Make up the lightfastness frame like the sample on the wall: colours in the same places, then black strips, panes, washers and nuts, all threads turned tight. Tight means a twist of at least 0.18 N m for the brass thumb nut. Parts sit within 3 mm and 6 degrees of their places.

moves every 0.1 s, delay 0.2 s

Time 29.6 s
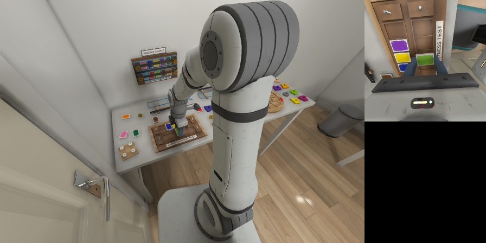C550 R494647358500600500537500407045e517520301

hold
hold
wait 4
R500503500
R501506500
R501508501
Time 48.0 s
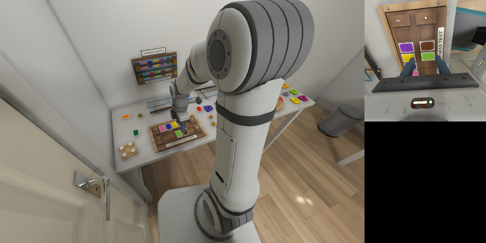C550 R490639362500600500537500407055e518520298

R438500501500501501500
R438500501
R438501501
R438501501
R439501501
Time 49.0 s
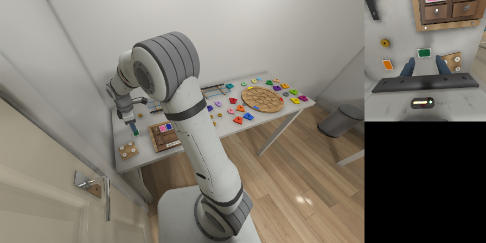C550 R434643363501600500536500407055e489532310

R500507500
hold
hold
hold
hold
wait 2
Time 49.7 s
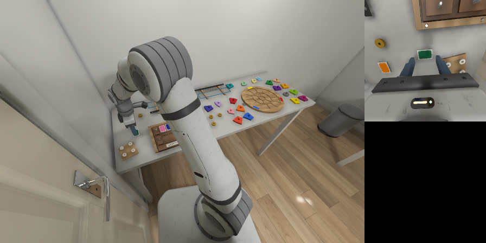C550 R434647363500600500536500407055e488534311

R500514500500501500500
R500526500500502500500
R500523501
R500511500500501500486
R501503499
hold
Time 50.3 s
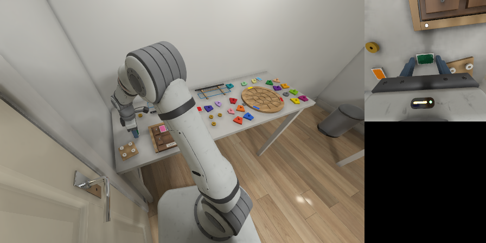C550 R434656363500600500534500406055e485537314

hold
R500500500
hold
R500500500500500500494
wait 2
R500493500
R500485500
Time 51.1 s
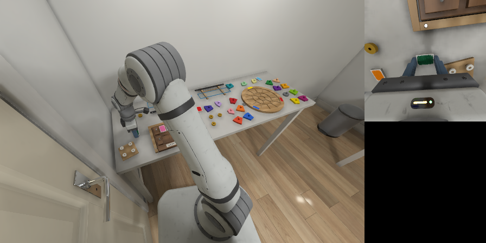C550 R434656363500600500534500406045e485537314

R501471500
R505461501
R524465506
R544477511500499500500
R557489515
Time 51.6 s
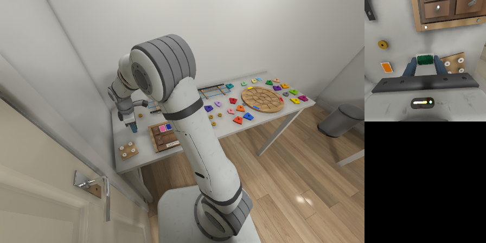C550 R438641364500600500534500406045e492531309

R560496516
R561500516
R562501516500499499500
R563500515
R562500516
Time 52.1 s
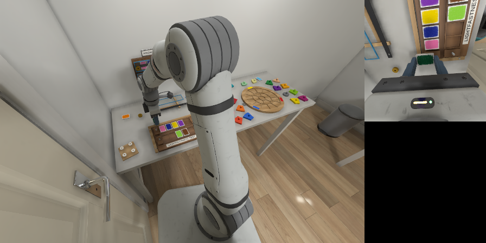C550 R470639372499600500535500406045e508525308

R562500516501499499500
R560502515
R547510512
R531519508
R515521504
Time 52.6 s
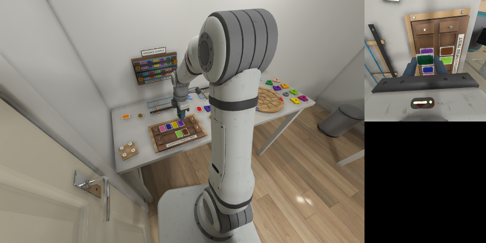C550 R500640380499600500536500407045e519524310

R505517502
R501512500
R500509500
R500505500
hold
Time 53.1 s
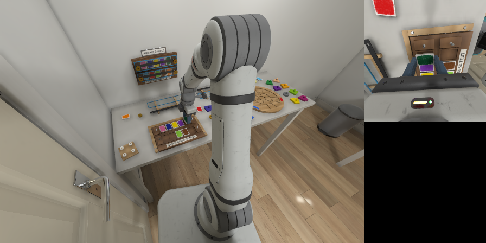C550 R505649381500600500536500407045e520526315

hold
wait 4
R500502500
R499505500
R499507499
R500508499
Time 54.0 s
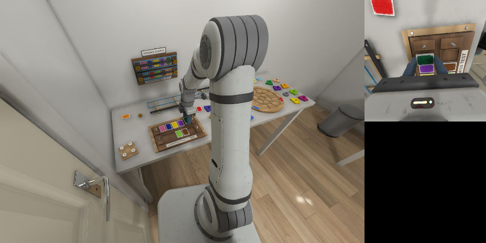C550 R505650381500600500536500407045e519527316

hold
hold
hold
R500500500
hold
hold
R500500500500500500510
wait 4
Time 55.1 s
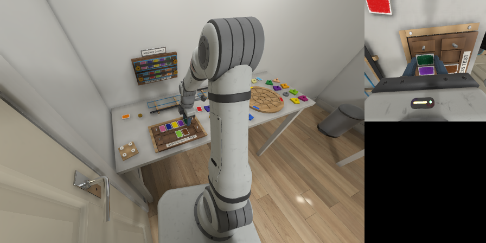C550 R505652381500600500536500407045e519527317

hold
hold
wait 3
R500495500
R500488501
R502477502
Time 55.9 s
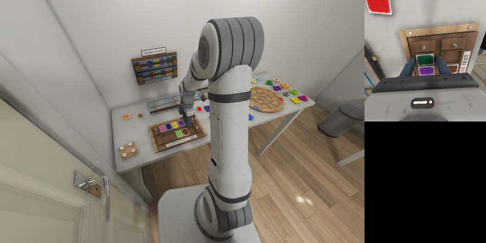C550 R505652381500600500536500407055e519527317

R506471507500501500500
R516476521500503500500
R525487536500505500500
R531496544499506500500
R532499545500506500500
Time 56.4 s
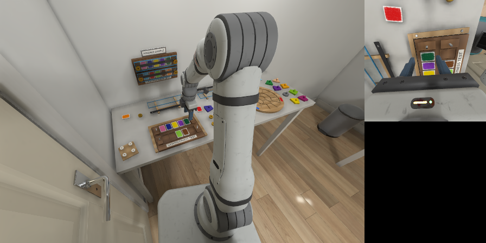C550 R509641388500600500534500406055e523526316

R531500543500506500500
R528502538500506500500
R518510525
R508517511501502499500
R502516503
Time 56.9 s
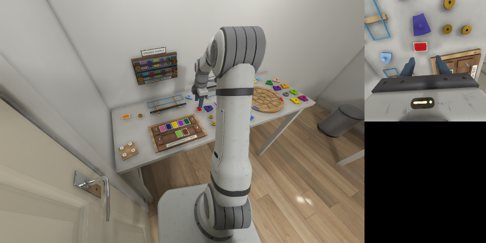C550 R525641409499600499523500403055e528535331

R500511501
R499506500
hold
hold
hold
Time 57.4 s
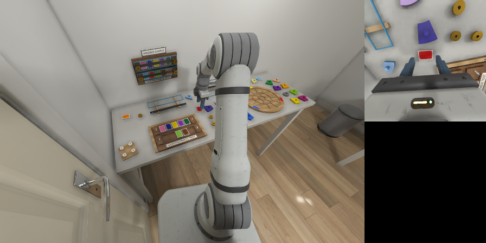C550 R526647411500600500522500402055e528537333

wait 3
R500514499500501500500
R500526499500502500500
R500523499
R500511500500500500486
R500503500
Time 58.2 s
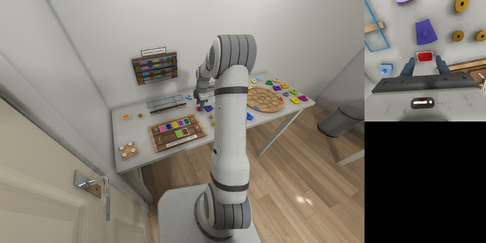C550 R526654411500600500520500402055e528540336

R500501500
hold
hold
hold
R500500500500500500494
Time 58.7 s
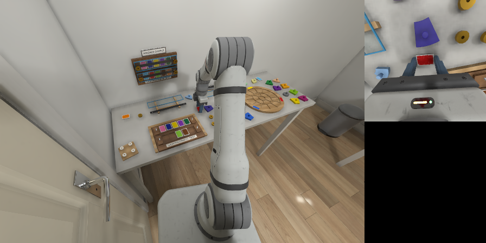C550 R526656411500600500521500402045e528541337

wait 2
R500493500
R500485500
R500472499
R498464496
R487466482500499500500
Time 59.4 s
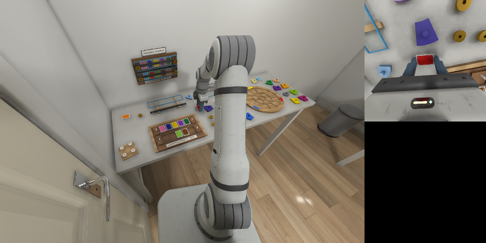C550 R526650411500600500521500402045e528538334

R475475466500497500500
R468486456500496500500
R465495452499496500500
R464500450499496501500
R464501450500495501500
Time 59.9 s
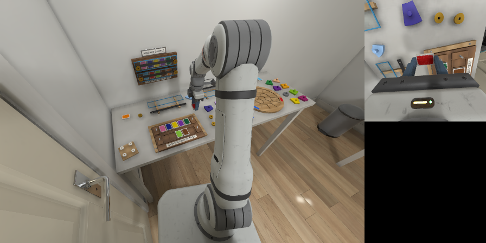C550 R513639393501600500526500403045e523527317

R464500450500495500500
R464500450499496500500
R464500450499496501500
R466502452499496501500
R473510464499497500500
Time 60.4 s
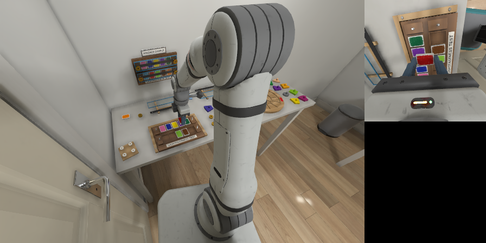C550 R494639366500600501534501406045e519520299

R482519477499498500500
R492520490
R498516497
R500511500
R500508500
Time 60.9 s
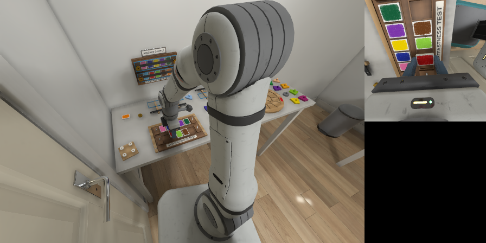C550 R485647355500600500537500407045e515520299

R500504500
hold
R500500500
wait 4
R500503500
R501507500
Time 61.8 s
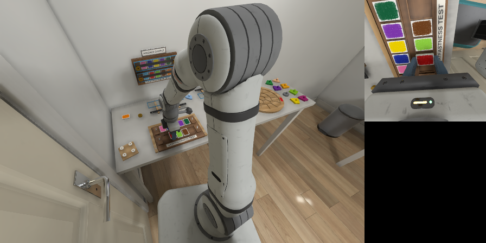C550 R485649355500600500537500407045e514521300

R501509500
R501508500
R500505500
hold
hold
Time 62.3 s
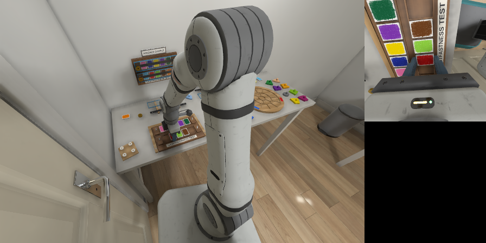C550 R486652355500600500537499407045e513522303

hold
hold
R500501500501500500510
hold
hold
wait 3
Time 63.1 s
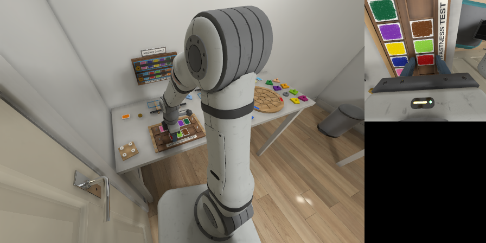C550 R486652355500600500537500407055e513522303

hold
R500493500
R499484501
R497472502500502501500
R491464505500506501500
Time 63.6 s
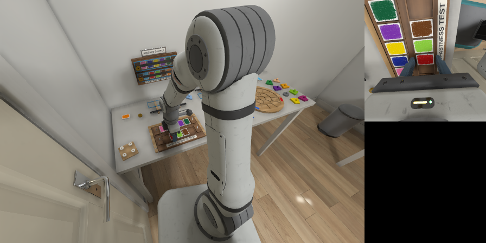C550 R486649355500600500537500407055e514521300

R473472514500516500500
R454486523499527500500
R444497529499533500500
R444499530499534500500
R445500529500534501500
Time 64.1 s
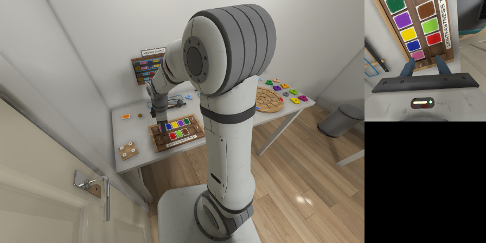C550 R469638364500600500501500400055e509523302

R444501529500534501500
R444501529500535501500
R444500529500535501500
R444500530500534501500
R444500529500534501500
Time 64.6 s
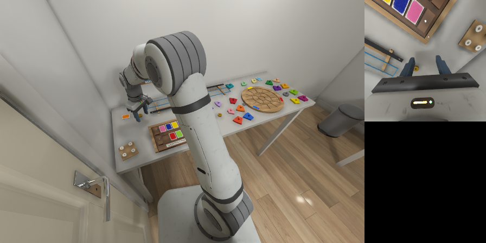C550 R438638380500600500441500419055e491536317

R445501529501533501500
R450503526501531501500
R467513518500521501500
R485523509500510501500
R496522503
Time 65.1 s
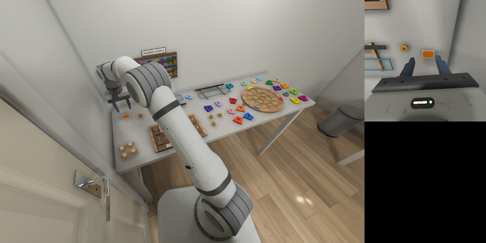C550 R412640394500600500407500462055e474556329

R499514500
R500506500
R501502500500500500500
hold
hold
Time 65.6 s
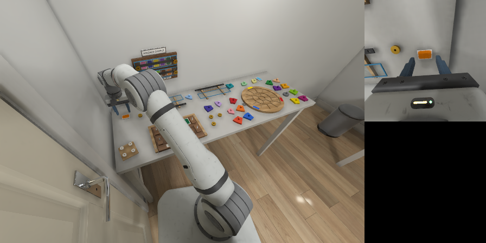C550 R411647394500600500406500465055e472559331

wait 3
R500514500500501500500
R501526500500502500500
R501524500
R500511500500500500486
R500503500
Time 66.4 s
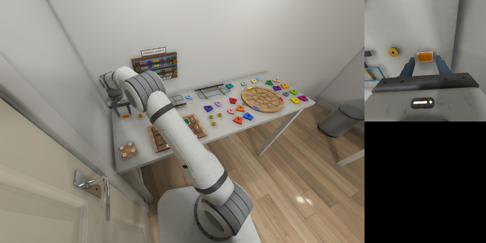C550 R411654394500600500406500466055e471562332

hold
hold
hold
hold
hold
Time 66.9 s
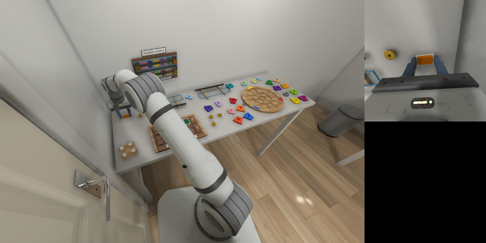C550 R411656395500600500406500466045e471563332

R500494500500500500494
R500486500
R500473499
R503463499500502500500
R517462495500508500500
R534469490500515500500
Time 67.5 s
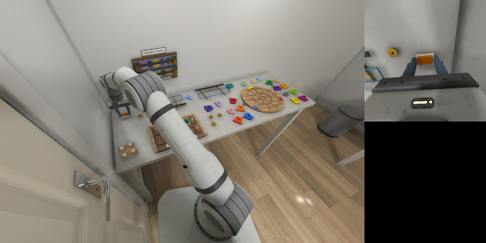C550 R411648394500600500406500466045e473559330

R548482485500521500500
R555494483500524500500
R558500483500525500500
R559499483499526500500
R559499483499526500500
